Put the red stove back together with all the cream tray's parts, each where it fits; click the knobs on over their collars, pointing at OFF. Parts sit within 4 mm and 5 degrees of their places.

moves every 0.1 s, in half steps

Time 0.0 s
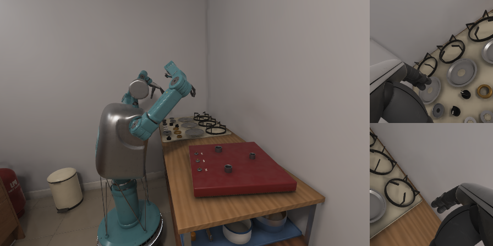C516 R496542557500600500589500545096t515488623i521606624m504606625e490518478 L432552641500600500411500455096t515512623i521394624m504394625e361555645

hold
R499492499 L499494499
R496478498e504494507 L496478498e510490502
R495460497501500499500e502484509 L496460498501500499500e517478504
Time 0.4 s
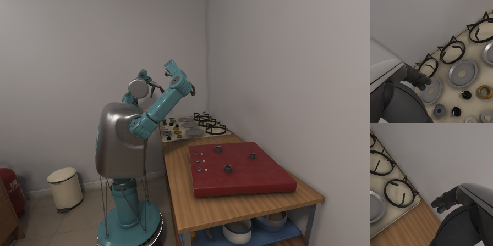C516 R495538557500600500589500545096t515488623i521606624m504606625e490518479 L431548641500600500411500455096t515512623i521394624m504394625e363554645

R496448498e497474508 L496450498e522470504
R500450500e492470509 L499450499e524468503
R501458501e493470507 L503456500e520468501
R503466503e494472505 L504462502e518472500
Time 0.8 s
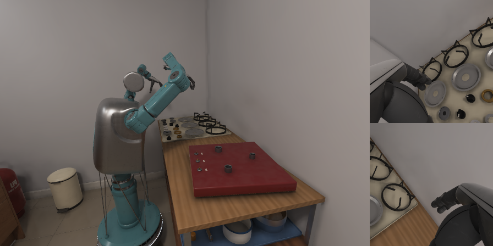C516 R495528556500600501589499545096t515488623i521606624m504606625e489512480 L431538641501600501411501455096t515512623i521394624m504394625e367548646

R504474502e497476503 L504474502e513480499
R507490502499500501500e501488501 L504492502499500501500
Re503500503 Le506500500
hold
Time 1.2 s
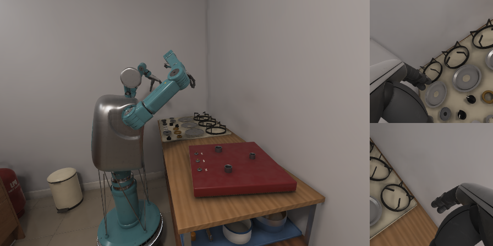C516 R496526557500600500589500545096t515488623i521606624m504606625e489509481 L431536641500600500411500455096t515512623i521394624m504394625e368545646

R500500500 L501498501
hold
R497502500 L501502499
R504526504e502498490 L514522495503502497500e482502498
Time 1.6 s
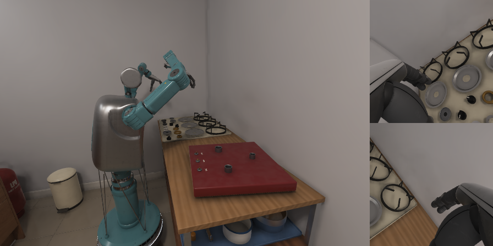C516 R496527557500600500589500545096t515488623i521606624m504606625e489509481 L432537641501600500411501455096t515512623i521394624m504394625e369545646

R509554510e509508486 L530544492504504496500e470510497
R513578515503500500500e522526491 L542562487505506493500
R516596521e528540499 L553576485505508490500
R516602521503500503500 L558582483505510490500
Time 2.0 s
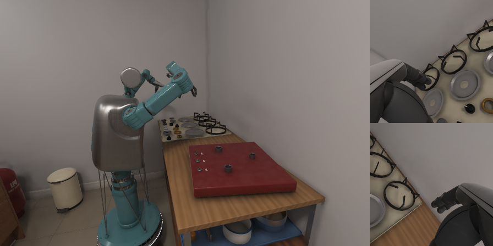C516 R499545561500600501589500545096t515488623i521606624m504606625e493514479 L442551639505600504409507460096t515512623i521394624m504394625e364549645

R515602519 L555582483505508490500
R516602518503500500500 L555582483505508490500
R516604521503500500500 L555584483506508489500
R516604521504500502500e523562511 L555586483505508488500e497514500
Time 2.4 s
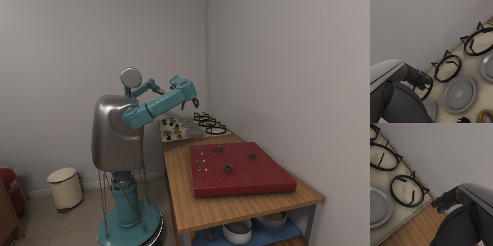C516 R502567565499600503589500545096t515488623i521606624m504606625e498524481 L454569635513599508407514466096t515512623i521394624m504394625e362553645

R515602519e521564511 L555584483503508489500e510526502
R516602518 L553584485505508490500
R515602519503500500500 L553586485505508490500
R515602519 L553586485505508488500
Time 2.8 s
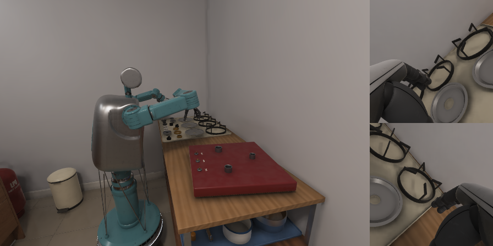C516 R505589569498600504589500545096t515488623i521606624m504606625e502537484 L466587632520597510407522472096t515512623i521394624m504394625e366559646

R515602519503500500500 L553586485503508489500
R515602519503500500500 L552586486505508490500
R515596516 L552586486505506490500
R511576512503500500500 L549586486503506489500
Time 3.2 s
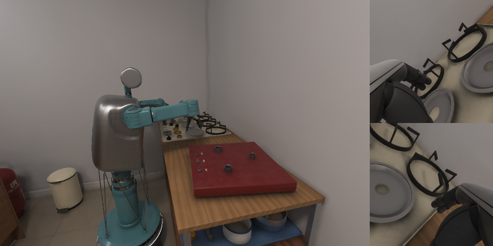C516 R508610573498600505589500545096t515488623i521606624m504606625e503550488 L478606629527595512407529478096t515512623i521394624m504394625e373569645

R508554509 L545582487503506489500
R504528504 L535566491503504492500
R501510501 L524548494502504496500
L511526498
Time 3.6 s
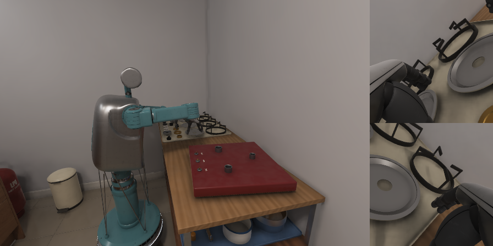C516 R509616574498600506590499545096t515488623i521606624m504606625e503554489 L485618627532594512408534482096t515512623i521394624m504394625e378578643

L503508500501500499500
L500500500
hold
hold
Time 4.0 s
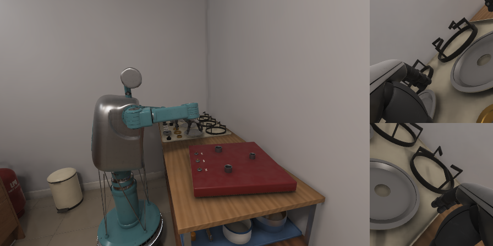C516 R509616574498600506589499545096t515488623i521606624m504606625e503554489 L485619627533594513408534482096t515512623i521394624m504394625e378578643

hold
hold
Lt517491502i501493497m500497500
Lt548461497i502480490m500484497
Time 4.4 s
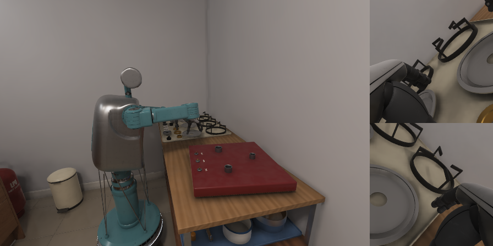C516 R509616574498600506589499545096t515488623i521606624m504606625e503554489 L485619627533594513408534482096t526507625i522391623m504392625e378578643

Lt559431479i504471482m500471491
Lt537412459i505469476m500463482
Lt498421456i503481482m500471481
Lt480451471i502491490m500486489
